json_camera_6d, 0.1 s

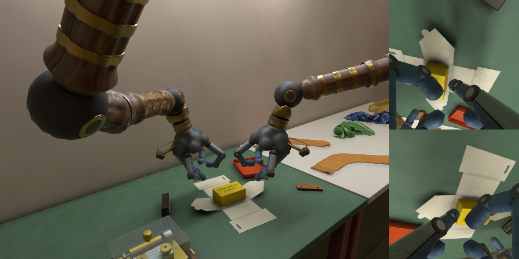R 213 156 809, -24 92 29, -97 -26 1, 14, tips 0 0 179, 35 0 132, 0 34 132, -34 0 132. L 29 161 835, 36 89 27, -91 27 30, 15, tips 0 0 179, 34 0 132, 0 -35 133, -34 0 132. Base. Camera 496, -5 -95 -31
{"right": {"position": [0.213, 0.156, 0.809], "rotation": [-0.081, 0.282, -0.956, -0.966, -0.257, 0.005], "gripper": 0.014, "thumb": [0.000, 0.000, 0.179], "index": [0.035, 0.000, 0.132], "middle": [0.000, 0.034, 0.132], "ring": [-0.034, 0.000, 0.132]}, "left": {"position": [0.029, 0.161, 0.835], "rotation": [-0.193, 0.353, -0.915, -0.914, 0.274, 0.299], "gripper": 0.015, "thumb": [0.000, 0.000, 0.179], "index": [0.034, 0.000, 0.132], "middle": [0.000, -0.035, 0.133], "ring": [-0.034, 0.000, 0.132]}, "base": [0.000, 0.000, 0.000]}

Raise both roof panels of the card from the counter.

{"right": {"position": [0.208, 0.176, 0.779], "rotation": [-0.205, 0.291, -0.934, -0.952, -0.280, 0.122], "gripper": 0.016, "thumb": [0.000, -0.001, 0.179], "index": [0.035, 0.000, 0.132], "middle": [0.000, 0.034, 0.133], "ring": [-0.034, 0.000, 0.132]}, "left": {"position": [0.036, 0.158, 0.878], "rotation": [-0.241, 0.342, -0.908, -0.917, 0.227, 0.329], "gripper": 0.015, "thumb": [0.000, 0.000, 0.178], "index": [0.034, 0.000, 0.132], "middle": [0.000, -0.035, 0.133], "ring": [-0.034, 0.000, 0.132]}, "base": [0.000, 0.000, 0.000]}
